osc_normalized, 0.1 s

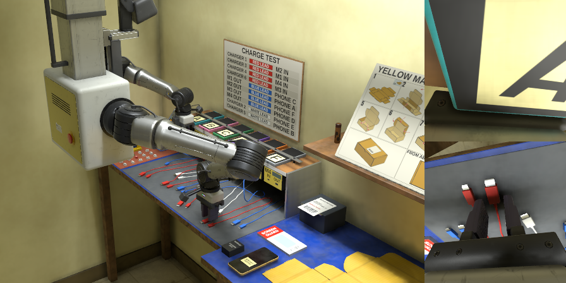R 307 -269 847, 0 0 -100, -3 100 0, 27. L 497 192 950, 0 0 -100, 1 -100 0, 15. Camera -680 -1661 1854, 54 75 -39, 81 -58 0

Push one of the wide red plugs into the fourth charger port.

[0.002, -0.002, -0.017, 0.000, 0.000, 0.000, 0.43, 0.000, 0.000, 0.000, 0.000, 0.000, 0.000, 0.99]
